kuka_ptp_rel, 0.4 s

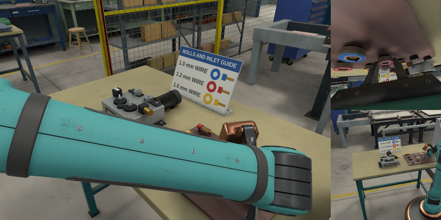R joints 20 -17 131 49 68 -103, 502 5 25, 32 62 -71, -89 46 0, 39. Camera 174 -250 443, 45 74 -51, 85 -53 -2

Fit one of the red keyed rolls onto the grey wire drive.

PTP_REL {A1 -2.08, A2 -1.69, A3 -3.89, A4 -1.56, A5 3.72, A6 4.54}
GRIP(29.2)
